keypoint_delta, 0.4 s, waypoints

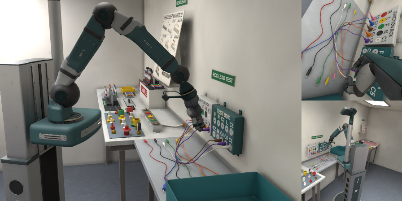R 194 382 1156, 22 78 -59, 43 47 77, 11, tips 18 28 106, 18 66 108, 6 43 74. Base. Camera 575, 0 22 98, 100 0 0

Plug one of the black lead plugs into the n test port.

R467503441458523521488512513t500500500i500499500m500500500
